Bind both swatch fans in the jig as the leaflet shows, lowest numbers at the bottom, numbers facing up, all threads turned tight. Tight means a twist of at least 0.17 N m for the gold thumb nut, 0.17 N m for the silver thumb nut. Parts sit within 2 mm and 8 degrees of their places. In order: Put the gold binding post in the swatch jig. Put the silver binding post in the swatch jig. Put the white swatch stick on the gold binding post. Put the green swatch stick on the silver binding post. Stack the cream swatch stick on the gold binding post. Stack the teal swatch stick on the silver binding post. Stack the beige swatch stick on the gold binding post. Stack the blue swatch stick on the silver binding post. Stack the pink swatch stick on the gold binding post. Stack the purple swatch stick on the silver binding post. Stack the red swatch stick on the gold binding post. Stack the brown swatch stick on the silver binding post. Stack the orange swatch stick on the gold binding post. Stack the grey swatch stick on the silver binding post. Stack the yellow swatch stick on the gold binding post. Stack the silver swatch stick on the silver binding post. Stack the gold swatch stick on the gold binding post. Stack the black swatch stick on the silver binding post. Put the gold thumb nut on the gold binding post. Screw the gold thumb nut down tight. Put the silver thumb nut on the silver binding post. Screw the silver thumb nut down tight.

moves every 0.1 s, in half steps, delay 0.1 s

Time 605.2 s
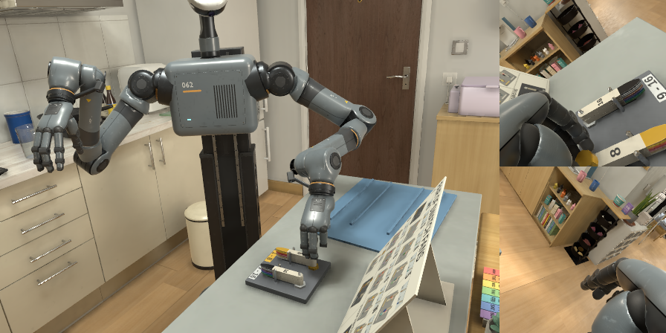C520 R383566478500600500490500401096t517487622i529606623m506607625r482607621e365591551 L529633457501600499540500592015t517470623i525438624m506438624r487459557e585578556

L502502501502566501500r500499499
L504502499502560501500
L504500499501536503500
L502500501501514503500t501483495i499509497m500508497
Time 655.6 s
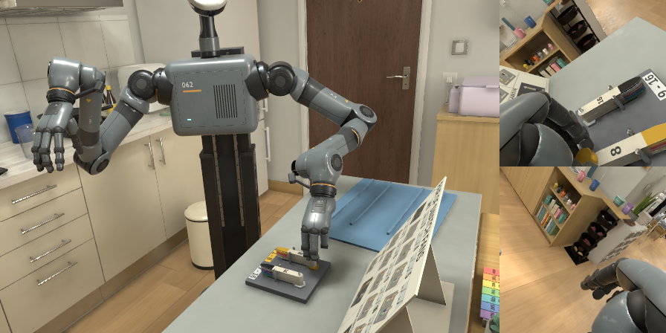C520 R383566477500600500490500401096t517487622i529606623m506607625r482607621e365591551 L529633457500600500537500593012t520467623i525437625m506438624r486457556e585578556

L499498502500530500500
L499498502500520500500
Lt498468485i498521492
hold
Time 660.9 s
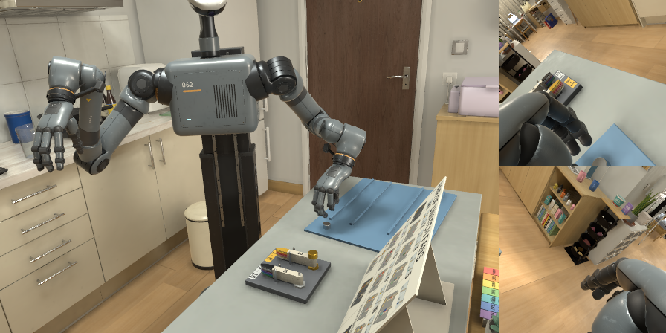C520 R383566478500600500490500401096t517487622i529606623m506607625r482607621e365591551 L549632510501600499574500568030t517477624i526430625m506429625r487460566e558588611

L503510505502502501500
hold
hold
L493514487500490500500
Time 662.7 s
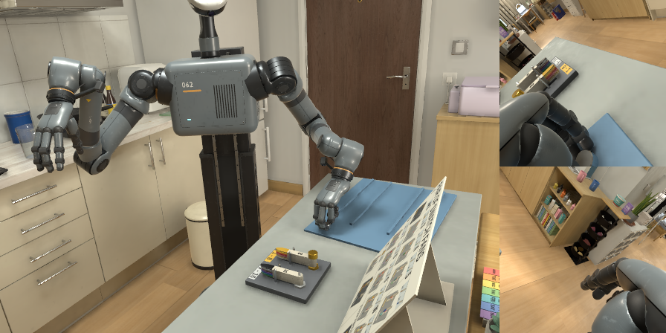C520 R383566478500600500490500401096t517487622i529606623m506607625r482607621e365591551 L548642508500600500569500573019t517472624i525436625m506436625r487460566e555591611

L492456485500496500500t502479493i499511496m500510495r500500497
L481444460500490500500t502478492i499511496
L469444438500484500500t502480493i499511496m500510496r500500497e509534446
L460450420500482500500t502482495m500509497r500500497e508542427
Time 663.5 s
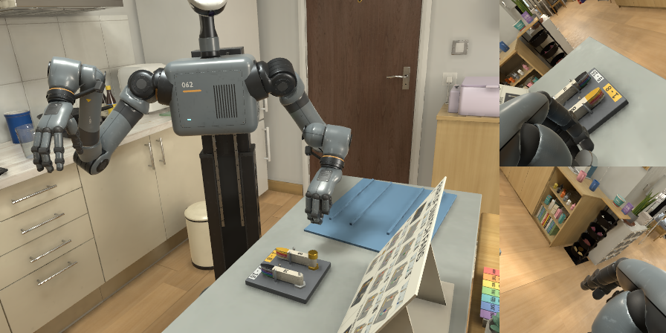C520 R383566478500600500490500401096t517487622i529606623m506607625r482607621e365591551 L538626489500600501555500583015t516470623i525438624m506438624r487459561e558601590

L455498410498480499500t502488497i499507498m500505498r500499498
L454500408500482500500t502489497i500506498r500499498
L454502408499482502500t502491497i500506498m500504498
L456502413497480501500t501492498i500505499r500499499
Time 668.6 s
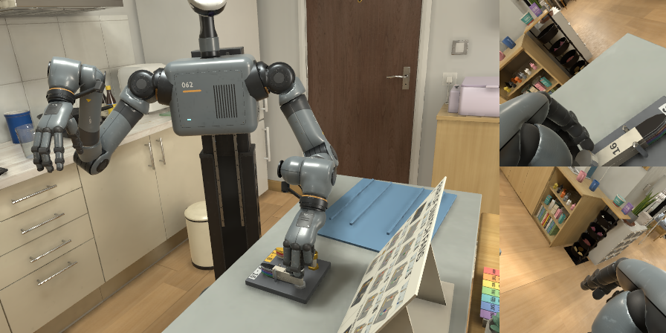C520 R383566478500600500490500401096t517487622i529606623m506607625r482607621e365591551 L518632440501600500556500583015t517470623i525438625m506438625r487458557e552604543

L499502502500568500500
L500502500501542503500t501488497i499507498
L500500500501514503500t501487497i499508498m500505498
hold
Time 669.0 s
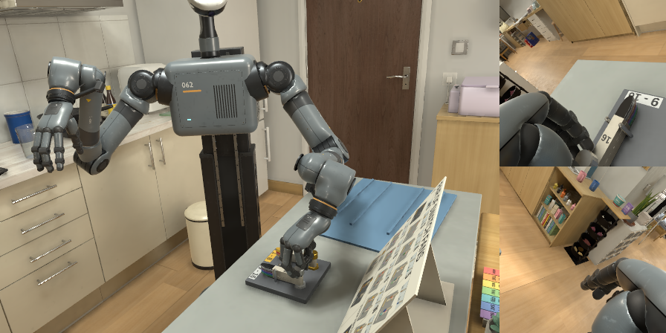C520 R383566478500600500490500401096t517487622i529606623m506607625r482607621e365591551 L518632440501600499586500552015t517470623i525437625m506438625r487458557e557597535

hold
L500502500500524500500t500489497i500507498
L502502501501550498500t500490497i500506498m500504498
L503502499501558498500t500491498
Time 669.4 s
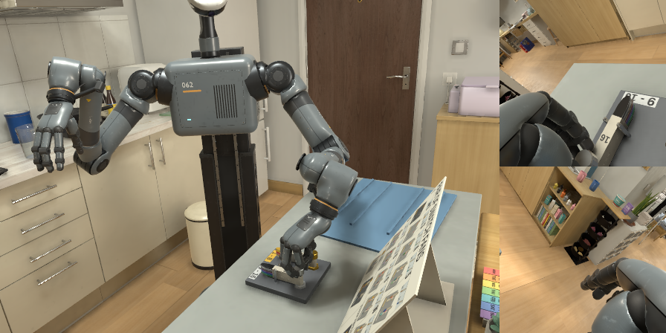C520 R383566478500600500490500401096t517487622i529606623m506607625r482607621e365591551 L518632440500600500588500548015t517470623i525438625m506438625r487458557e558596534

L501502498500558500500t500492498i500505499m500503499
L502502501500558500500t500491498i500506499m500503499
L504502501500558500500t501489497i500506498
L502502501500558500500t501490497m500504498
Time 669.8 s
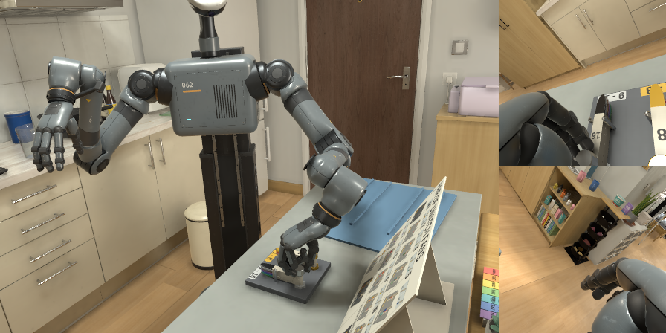C520 R383566478500600500490500401096t517487622i529606623m506607625r482607621e365591551 L519632440500600499600500501016t517470623i525437625m506438625r487458557e557590524

L501502498500556500500t500491497
L501502498503558499500
L502500501501554498500t501487496i499508498m500505498
L502500501500532500500t502481494i499510497m500507497
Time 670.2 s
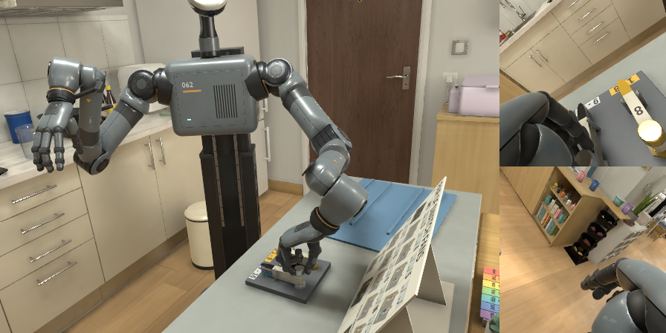C520 R383566478500600500490500401096t517487622i529606623m506607625r482607621e365591551 L519633440500600500591500459016t517470623i525438624m506439624r487458557e552582513

L500500500500512500500t502479494i499511497m500508497
Lt502480494
Lt502481494
Lt501484495
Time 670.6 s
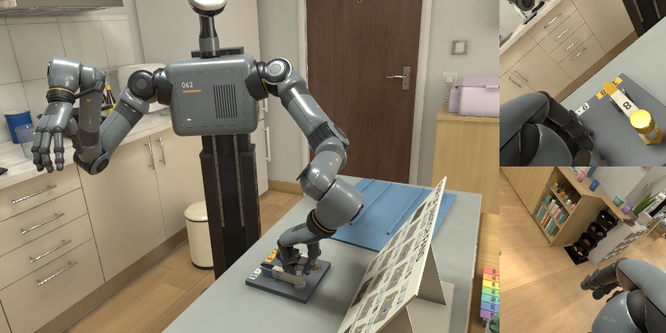C520 R383566478500600500490500401096t517487622i529606623m506607625r482607621e365591551 L519633440500600500584500446014t517469623i525437625m506439624r487458557e550580510

Lt501489497i499507498m500505498
L501500498t500496499i500502499m500502499
L503498499t500501500i500499500m500499500
L503498499i500499500m500499500
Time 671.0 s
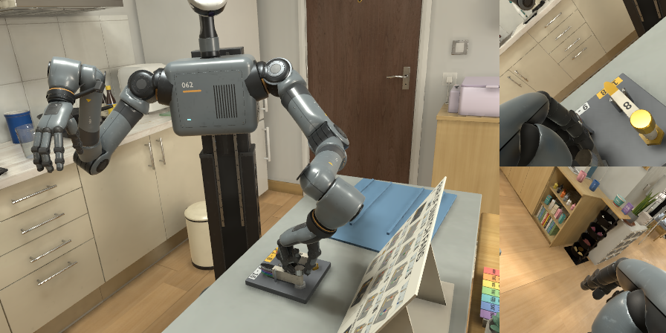C520 R383566478500600500490500401096t517487622i529606623m506607625r482607621e365591551 L519632440500600500584500446016t517470623i525436625m506438624r487458557e550580510

L501496498t500501500i500498500m500498500
Lt500502500i500498500m500498500
Lt500506500i501494500m500493500r500501501
Lt500508500i501492500m500491500r500501505
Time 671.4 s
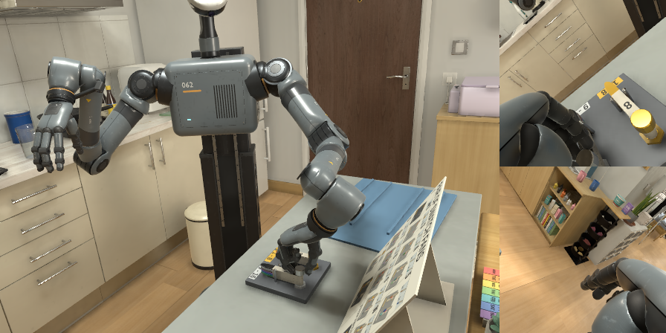C520 R383566478500600500490500401096t517487622i529606623m506607625r482607621e365591551 L520632440500600500584500446020t517472623i525434625m506436625r487458557e550580510

Lt500506500i501494500m500493500r500501505
Lm500497500r500501506
L500500500500494500500m500499500r500501505
L504498501500464500500r500501504
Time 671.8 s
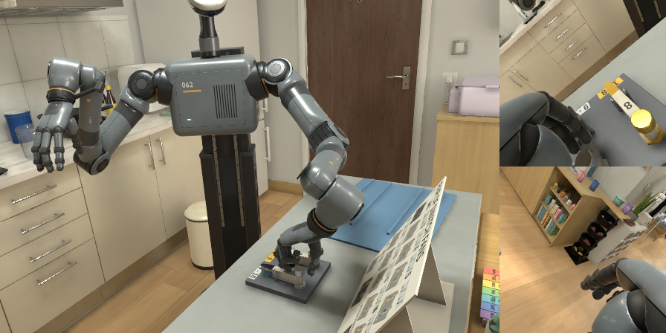C520 R383566478500600500490500401096t517487622i529606623m506607625r482607621e365591551 L519632440500600500584500446035t517479623i526427625m506427625r487459562e550580510

L506498502500430500500
L505498504500414500500
L501498504499412502500r500500501
L496500505499412502500e519552579
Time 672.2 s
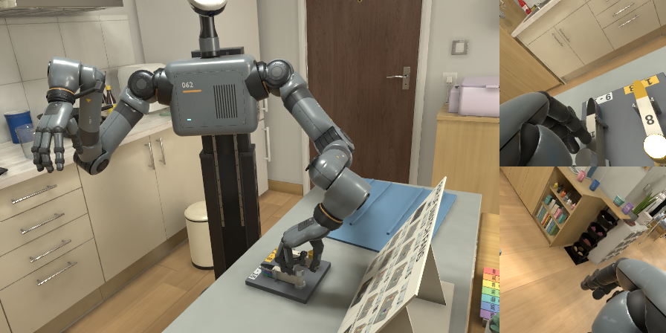C520 R383566478500600500490500401096t517487622i529606623m506607625r482607621e365591551 L520631440501600500600499494035t517479623i526427625m506427625r487460566e556586519

L496502505499412502500
L495502503500412500500
L496500501500414500500
L496500501498414499500e469542557
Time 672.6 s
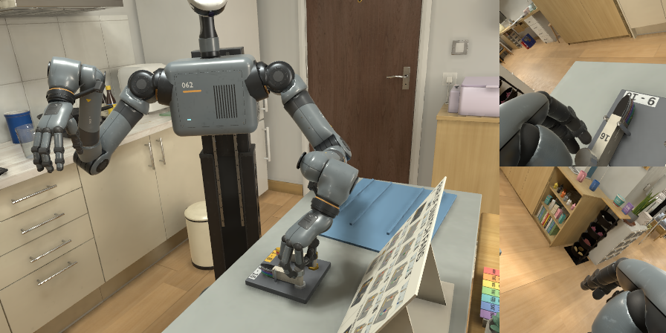C520 R383566478500600500490500401096t517487622i529606623m506607625r482607621e365591551 L519632441500600501587499550035t517479623i526427625m506427625r487460567e559596535

L496500501498418499500
L496500501498448499500
hold
L500502500500498500500
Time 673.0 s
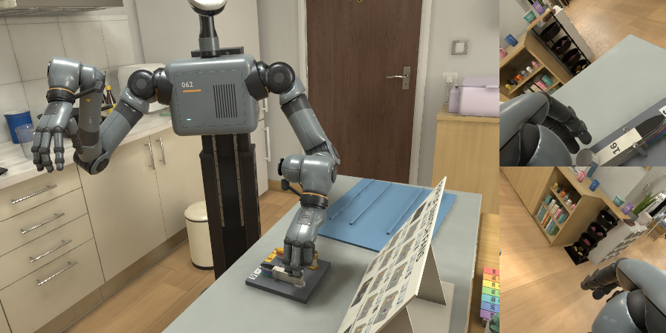C520 R383566478500600500490500401096t517487622i529606623m506607625r482607621e365591551 L519631441500600500548500588035t517479623i526427625m506427625r487460567e553604545

L501502498500500500500
hold
hold
hold
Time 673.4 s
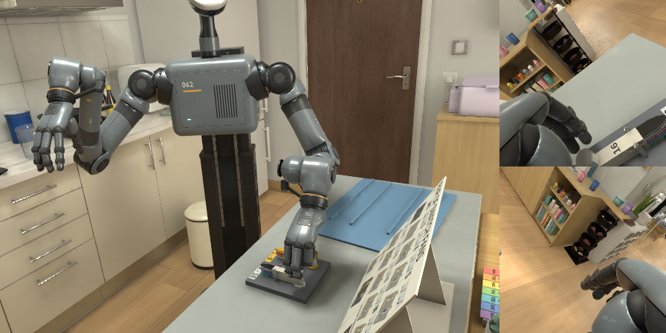C520 R383566478500600500490500401096t517487622i529606623m506607625r482607621e365591551 L519632441500600500547500588035t517479623i526427625m506427625r487460567e552604545

hold
L499500502500462500500i500501500m500501500
L499500502500422500500
L495500503500406500500
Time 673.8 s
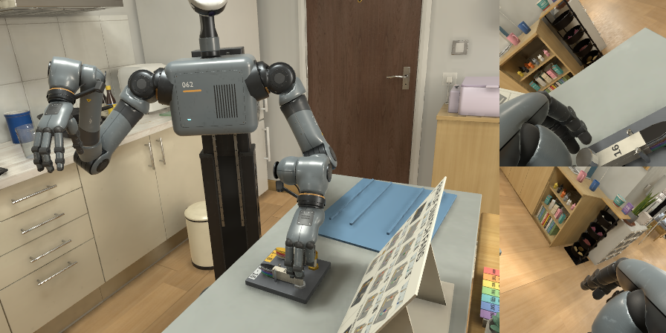C520 R383566477500600500490500401096t517487622i529606623m506607625r482607621e366591551 L519632441500600500530500595035t517479623i526427625m506427625r487460567e550605546

L494500500500406500500
L493500496500406500500e441510481
L493500496501406498500e466496462
L499500496501406498500e478488449
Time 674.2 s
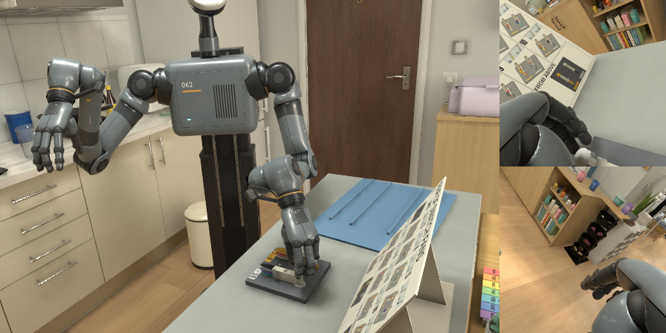C520 R383566478500600500490500401096t517487622i529606623m506607625r482607621e365591551 L517632440499600500462499592034t517479623i526428625m506428625r487460567e536610546

L501500496501406498500e477480440
L501498496501406498500e471474434
L501498496501412498500
L501498498501444498500
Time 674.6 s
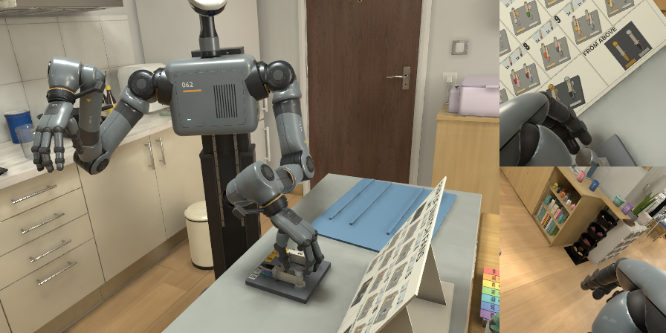C520 R383566478500600500490500401096t517487622i529606623m506607625r482607621e365591551 L518632440500600500416499554034t517479623i526428625m506428625r487460567e530606534

L498500499500480500500
hold
hold
L504500499t500498501i500504500m500503500
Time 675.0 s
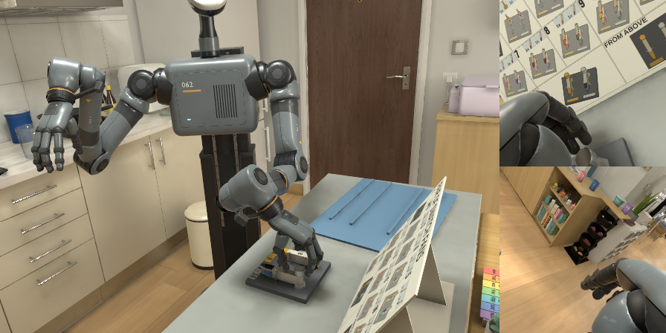C520 R383566478500600500490500401096t517487622i529606623m506607625r482607621e365591551 L518632440500600500405500531034t517479623i526428625m506428625r487460567e525604529

L505500497t500492501i499507500m500505500
Lt500490500m500505500
Lt500494500i499507500m500505500
Lt500495500m500505500
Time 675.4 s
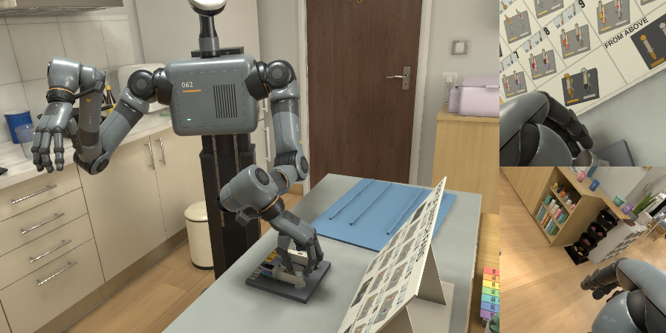C520 R383566477500600500490500401096t517487622i529606623m506607625r482607621e365591551 L518632439500600500405500531021t517472624i525434625m506433625r487460567e525604529

L500502500500504500500t500494499i500504499m500503499
L499502502500528500500t501484495i499507497m500506497r500500498
L499502502500554500500t502482494i499508497m500507497r500500497e553512531
L499500504500568500500t501486496i499507498m500506498
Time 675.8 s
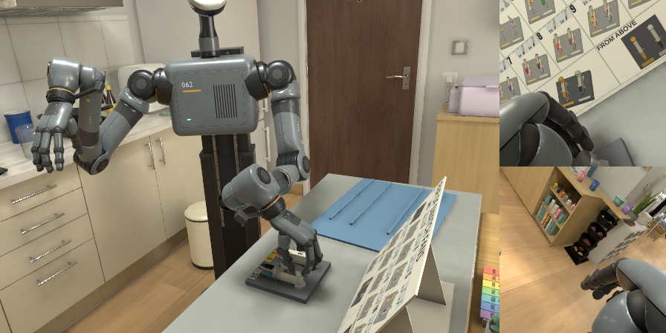C520 R383566477500600500490500401096t517487622i529606623m506607625r482607621e365591551 L518632439500600500410500544015t517468624i525437625m506435624r487460566e527605531

L501500504500570500500t501485495i499509497m500508497r500500497
L501500503500570500500t501484495i499510497m500509497r500500497
L499500502500570500500r500500497
L499500502500572500500t501485495m500508497r500500497
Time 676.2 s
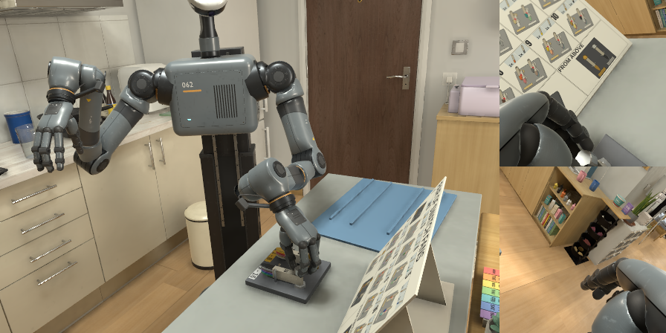C520 R383566478500600500490500401096t517487622i529606623m506607625r482607621e365591551 L518632440501600500444500583015t517468623i525437624m506436624r487460562e540606538

L501500503499570502500i499508498r500500497e566484525
L501500503499570502500t501486496
L501500503499570502500t501487496m500507498r500499498
L501500503500570500500
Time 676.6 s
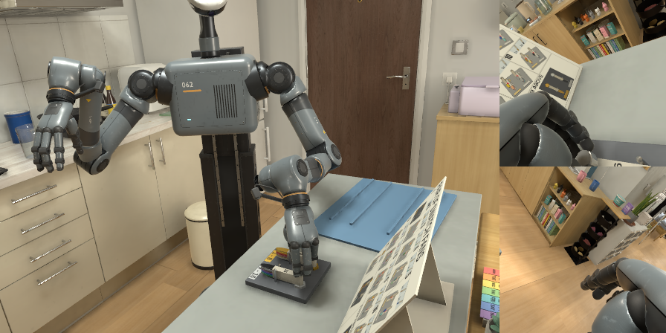C520 R383566478500600500490500401096t517487622i529606623m506607625r482607621e365591551 L518632440501600500493500600015t517468623i525437625m506436624r487460559e553603544

L501500503500570500500t501488496i499507498m500506498r500499499
L504500501499572502500t501489497r500499499
L504500501501570503500t500490497i500506498r500499499
L504500501502570501500r500499499
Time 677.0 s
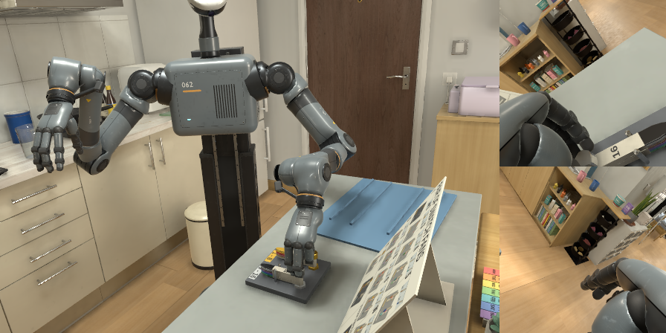C520 R383566478500600500490500401096t517487622i529606623m506607625r482607621e365591551 L518632441501600499544500590015t517468623i525437625m506435624r487459557e565596543

L503500499500570500500r500499499
L503500499500570500500t501489497
L504500499502570501500t501487496i499507498
L504500499502570501500t501486496
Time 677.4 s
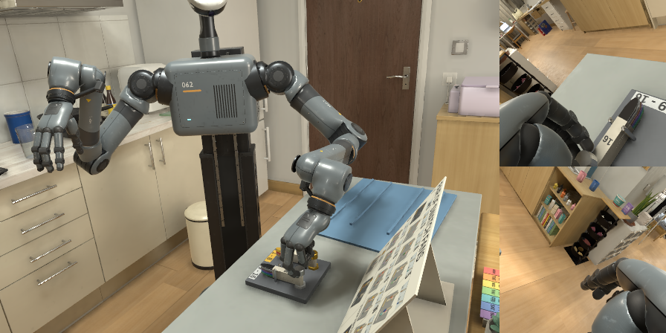C520 R383566478500600500490500401096t517487622i529606623m506607625r482607621e365591551 L519632441501600499579500561015t517469623i525438624m506436624r486457556e571587536

L503500499502570501500m500507497
L503500499502572501500
L503500499502572501500
L503500499500570500500
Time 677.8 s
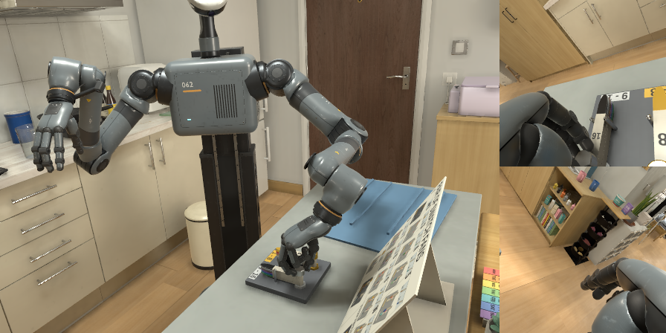C520 R383566478500600500490500401096t517487622i529606623m506607625r482607621e365591551 L519632441500600500600500506015t517469623i525438624m506436624r486457556e568582525

L501500498500568500500t501486496
L501500496501570498500t501485496
L501500498501564498500
L501500498501540498500
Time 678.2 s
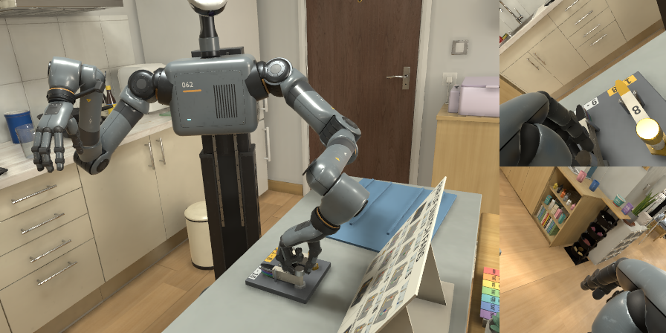C520 R383566478500600500490500401096t517487622i529606623m506607625r482607621e365591551 L520632440500600500590500456015t517468623i525438624m506436624r486457556e559576513

hold
L502500501500502500500t501487496
Lt501488496m500506498
Lt501491497i500505499m500505499
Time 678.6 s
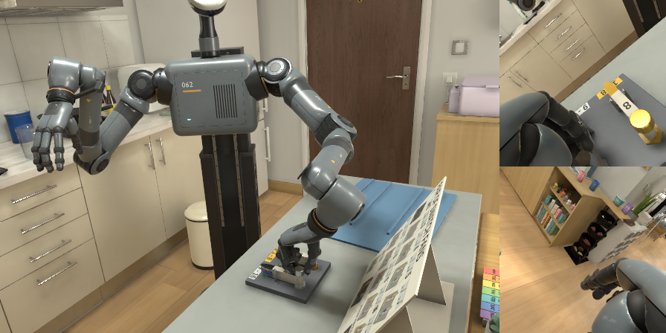C520 R383566478500600500490500401096t517487622i529606623m506607625r482607621e365591551 L520632440500600500584500446015t517468624i525438624m506436624r486457556e555574508

Lt501493498i500504499m500504499
Lt501492498
Lt500496499i500502499m500502499
L501500498t500499500i500501500m500501500
L503500499500478500500t500501500i500499500m500499500
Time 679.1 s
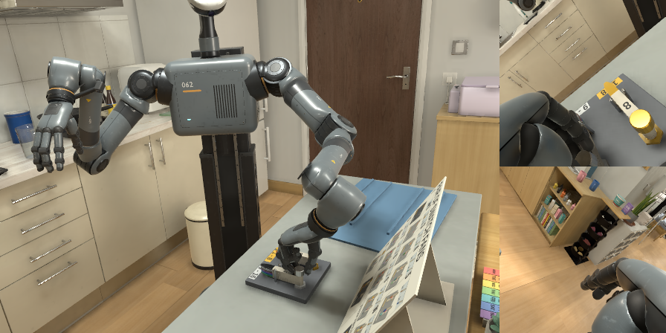C520 R383566478500600500490500401096t517487622i529606623m506607625r482607621e365591551 L520632440500600500584500446016t517469623i525437625m506435625r486457556e555574509

L502498501500438500500t500501500i500499500m500498500
L501498503500408500500t500502500i500498500m500498500
L501498504500400500500t500503500i500497500m500497500
L500498506499398502500t500506500i501494500m500495500r500501504
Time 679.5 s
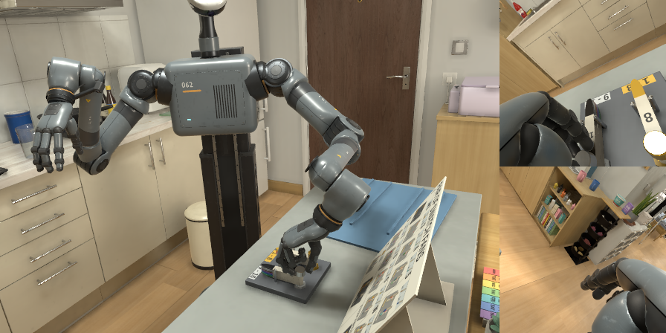C520 R383566477500600500490500401096t517487622i529606623m506607625r482607621e365591551 L520632440501600500600499491021t517471624i525435625m506432625r486457556e563578517

L497498503497398501500m500495500r500501505
L495500503497398501500m500497500r500500506
L493500502497398501500m500501500r500501506e506540567
L493498502497400501500
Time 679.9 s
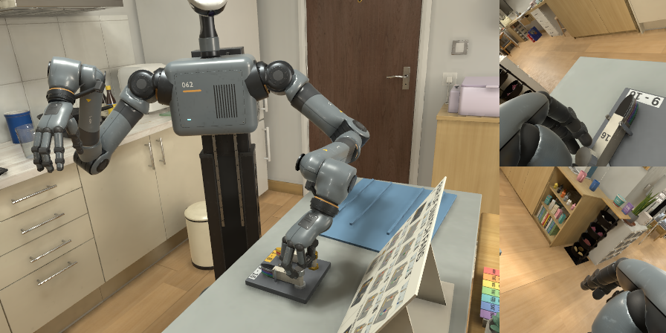C520 R383566478500600500490500401096t517487622i529606623m506607625r482607621e366591551 L520632441501600501578499562031t516476624i526430625m506427625r487458562e572585534

L491498501497398501500r500501504
L494500500497400501500
L494500498498398499500
L495500496498396499500
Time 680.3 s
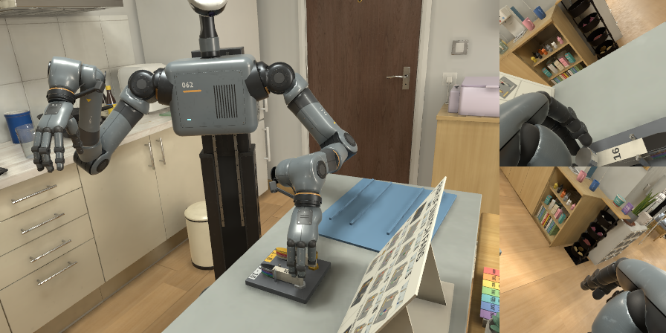C520 R383566478500600500490500401096t517487622i529606623m506607625r482607621e365591551 L519632441500600501515500599030t516477624i526430625m506429625r487459566e565596543

L495500496500398500500
L497500497500398500500
L497500497501396498500
L497500497501398498500
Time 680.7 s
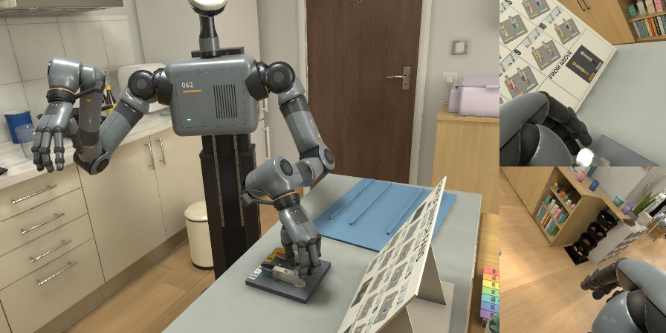C520 R383566478500600500490500401096t517487622i529606623m506607625r482607621e365591551 L518632440499600500443499582030t516477624i526430625m506429625r487459567e547605540

L499500497501398498500
L499500497501422498500
L498498499501462498500
hold
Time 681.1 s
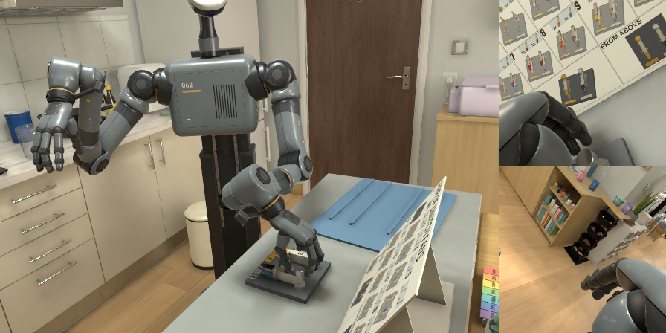C520 R383566478500600500490500401096t517487622i529606623m506607625r482607621e365591551 L518632439499600499407499536030t516477624i526430625m506429625r487459567e528604530

L501500503501498498500
hold
hold
L499500497t500495500i500505500m500505500
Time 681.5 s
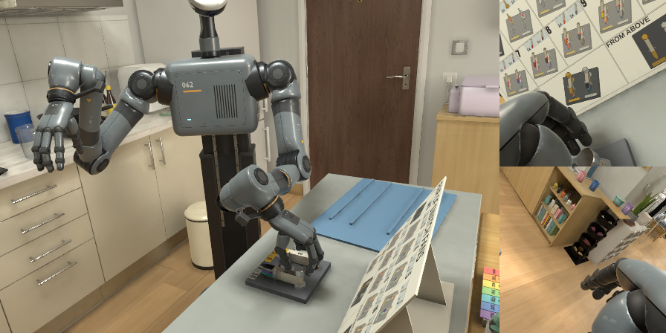C520 R383566478500600500490500401096t517487622i529606623m506607625r482607621e365591551 L518632440500600500405500531030t516477624i526430625m506429625r487459567e527604529

L501500496
Lt500495500i499505500m500506500
Lt500496500i500505500m500505500
L500500500t500499500i500501500m500501500
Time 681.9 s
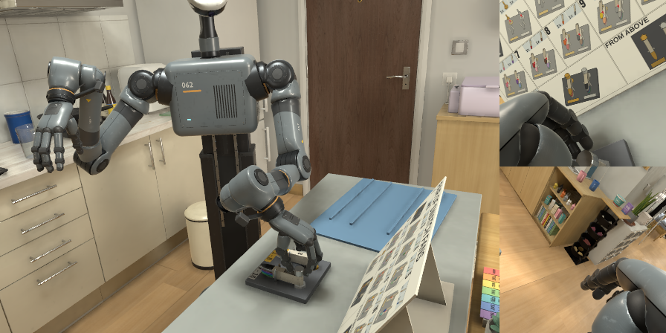C520 R383566478500600500490500401096t517487622i529606623m506607625r482607621e365591551 L518632439500600500405500531020t517472624i525435625m506435625r487459567e527604529

L500502500500506500500t501490497i500505498m500505497r500500499
L498502499500530500500t502478492i499510496m500510495r500500497e531504514
L497500501500556500500t503473489i499513495m500513494
L501500504500566500500t503474490i499513496r500500497
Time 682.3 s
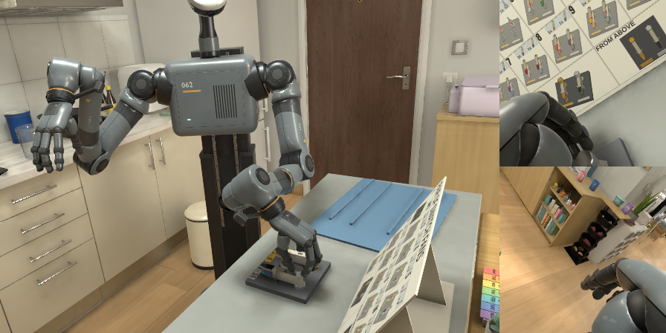C520 R383566477500600500490500401096t517487622i529606623m506607625r482607621e365591551 L518632439501600500411501545015t517468623i525437624m506437624r487459565e530604530

L501500504500568500500t503473489i499514495m500514494r500500497
L501500504500570500500
L499500502500572500500t503475490r500500497e567494534
L501500503499570502500t502478491i499512496m500513495r500500497
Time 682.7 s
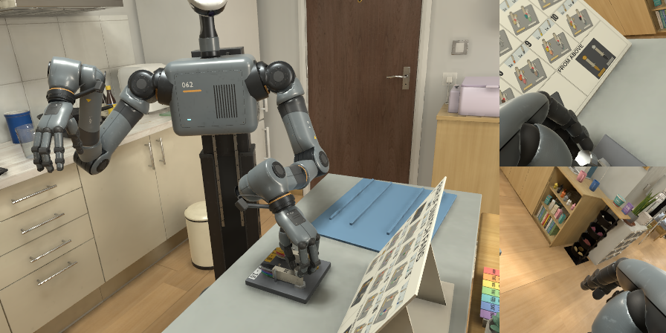C520 R383566478500600500490500401096t517487622i529606623m506607625r482607621e365591551 L518632440501600500445501583014t517468623i525438624m506437624r487459562e542605538

L501500503501568503500t502479492i499511496m500512495
L501500503502570501500t502480493i499510497m500511496r500499497
L501500503500570500500t501481494
L501500503499570502500t501482494e561464507
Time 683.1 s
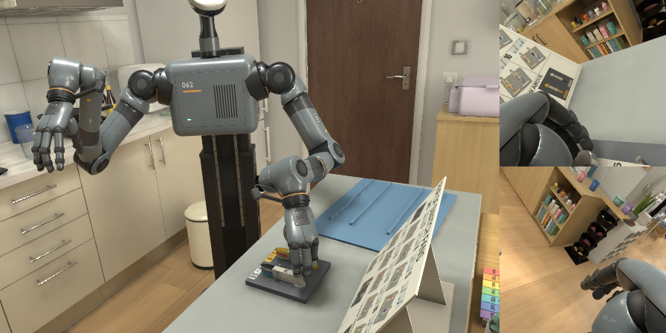C520 R383566478500600500490500401096t517487622i529606623m506607625r482607621e365591551 L518632440501600500493500600014t517468623i525437624m506436624r487459558e555602543

L503500503499570502500t501483494i499509497m500510496r500499499
L504500501500570500500t501484494
L504500501502570501500t501484495i499508498
L504500499502570501500
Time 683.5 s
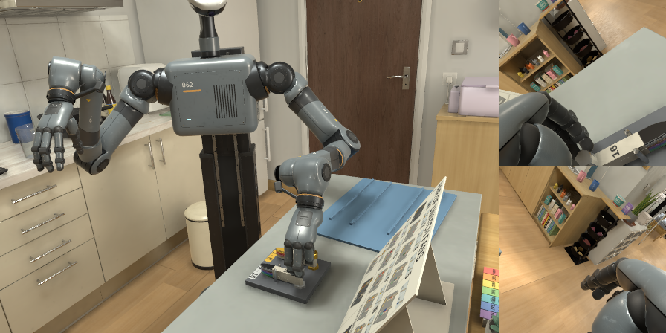C520 R383566478500600500490500401096t517487622i529606623m506607625r482607621e365591551 L518632441501600499545500590014t517468623i525438624m506436624r486458557e567594543

L504500499501568503500t501482494i499509497
L503500499501570503500
L503500499502570501500
L504500499502570501500t502483494i499508497
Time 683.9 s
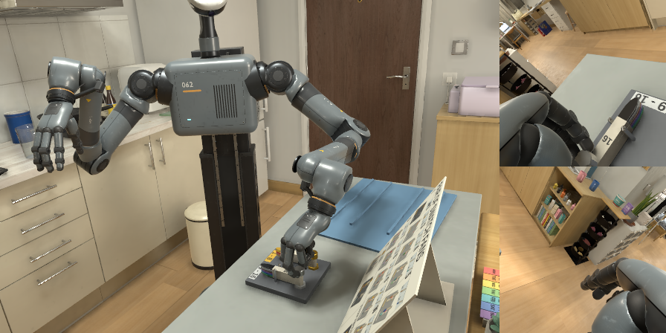C520 R383566478500600500490500401096t517487622i529606623m506607625r482607621e365591551 L519632441500600500583500555014t516468623i525438624m506436624r486457557e573585536

L504500499502570501500
L503500499500570500500
L503500499500570500500
L503500499501570498500t502481493i499509497m500511495
